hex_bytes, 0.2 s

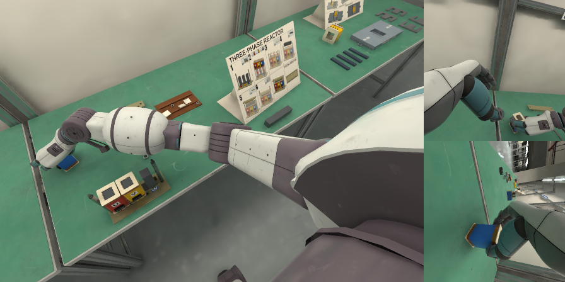R -570 663 379, -55 71 43, -62 0 -78, 51, tips 22 22 153, 30 93 154, 6 93 154. L -682 399 196, 34 71 62, 72 23 -66, 71, tips 22 -12 153, 30 -103 155, 6 -104 155. Base. Camera 1500, 0 83 55, 100 0 0

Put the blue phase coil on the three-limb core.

7917F1773800800800B26800800800800800800800800800800800800800800800675800800800800800800800800800800800800
